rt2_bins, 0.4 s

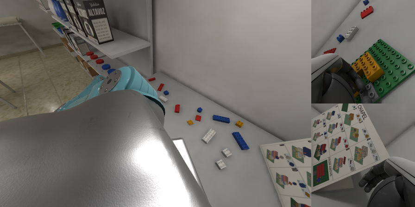R 469 -300 238, 0 0 -100, 96 29 0, 51, tips 15 14 124, 21 80 125, 4 79 125. L -19 611 19, 0 -3 -100, -99 -12 1, 8, tips 17 -29 107, 18 -60 108, 6 -44 74. Base. Head 78 49. Camera 91 76 584, 14 65 -75, 98 -21 0

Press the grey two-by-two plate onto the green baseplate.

0 128 128 128 128 128 128 119 128 128 128 128 128 128 128 128 128 128 128 128 128 128 128 255 128 124 128 128 129 128 128 128 128 128 128 128 128 128
